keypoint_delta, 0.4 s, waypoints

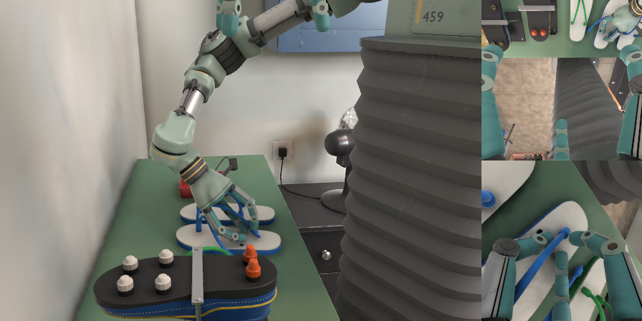R 9 440 744, 64 76 -13, 20 -33 -92, 22, tips 0 -19 146, 16 10 147, -16 9 147. L 22 16 530, 0 100 0, -59 0 81, 142, tips 0 82 147, 71 -41 147, -71 -41 147. Base. Camera 1257, 0 36 93, 100 0 0

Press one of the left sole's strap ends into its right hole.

R508494513496503513503501506t500499500i501500500m499500500 L500500500 B500500500
